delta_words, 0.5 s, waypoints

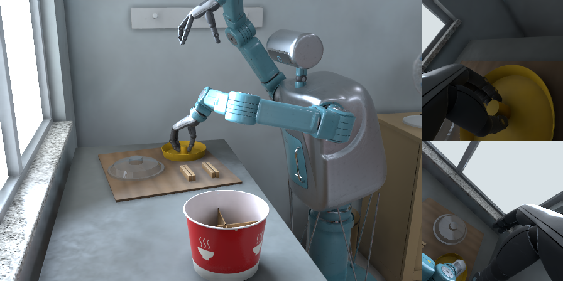R -36 145 1544, 0 100 0, -98 0 -20, 96, tips 15 -12 123, 21 106 124, 4 106 125. L -101 541 1588, 0 100 0, 98 0 -22, 21, tips 15 -27 124, 24 -63 125, 7 -63 126. Base. Camera 574, 0 31 95, 100 0 0

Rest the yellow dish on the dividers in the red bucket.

R right 0 L right 0 tipaway 0 close 16t501493499i500503500m500504498 B500500500
